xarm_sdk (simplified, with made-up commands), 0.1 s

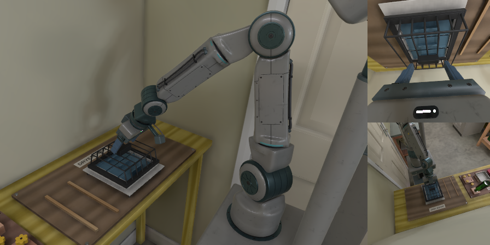R 514 52 122, 52 -3 -85, 5 100 0, 79. Camera -6 673 646, 39 -79 -48, -87 -48 8
arm.set_servo_cartesian([513.9, 51.7, 121.9, -179.7, 31.4, 177.5])
arm.set_gripper_position(612)

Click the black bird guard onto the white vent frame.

arm.set_servo_cartesian([495.6, 52.5, 153.8, -179.7, 31.4, 177.5])
